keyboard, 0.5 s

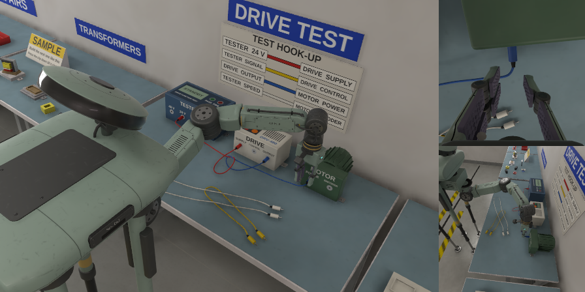R 353 965 1103, 3 100 3, 73 0 -68, 34. Base. Camera 1053, 3 60 80, 100 -5 0

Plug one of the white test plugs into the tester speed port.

> a64 r4 s41 e37
